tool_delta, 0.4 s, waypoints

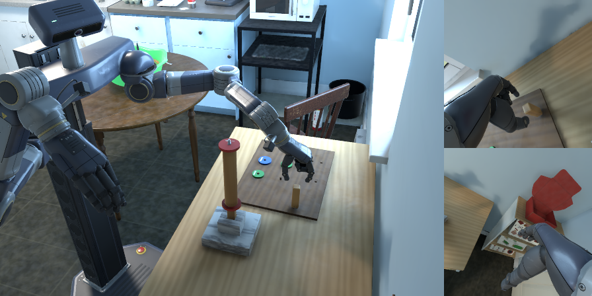R -264 506 605, 0 100 0, 84 0 -54, 96, tips 15 -12 123, 21 106 124, 4 106 125, -13 107 122, -28 104 102. L 206 800 1000, 0 100 0, -98 0 20, 31, tips 15 -15 125, 15 -79 125, 6 -43 74, -10 -40 66, -21 -39 60. Base. Camera 933, -2 56 83, 100 4 0

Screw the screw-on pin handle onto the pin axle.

R500500500 L500500528500500504493t500495499i500504500m500500500r500500500l501500500 B500500500
